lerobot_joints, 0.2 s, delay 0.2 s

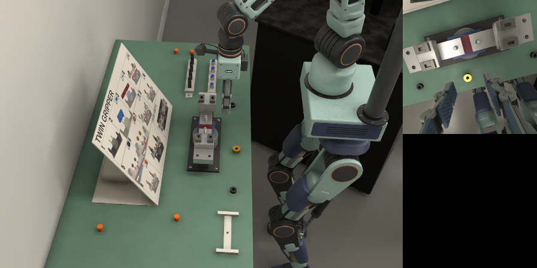R joints -31 4 -10 128 0 48 21, 346 126 201, 0 -1 -100, 2 -100 1, 48. Torso joints 417. Base. Camera 360 1154 1144, 4 -69 -73, -100 -7 1
{"j1.pos": -31.3, "j2.pos": 3.6, "j3.pos": -9.5, "j4.pos": 128.3, "j5.pos": 0.2, "j6.pos": 48.1, "j7.pos": 20.8, "grip.pos": 35, "t1.pos": 417.2, "forward.pos": 0.0, "left.pos": 0.0, "turn_left.pos": 0.0}

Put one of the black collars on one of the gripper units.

{"j1.pos": -25.6, "j2.pos": 3.9, "j3.pos": -12.9, "j4.pos": 134.8, "j5.pos": 0.7, "j6.pos": 41.2, "j7.pos": 6.6, "grip.pos": 26, "t1.pos": 417.2, "forward.pos": -0.1, "left.pos": -0.2, "turn_left.pos": 0.0}
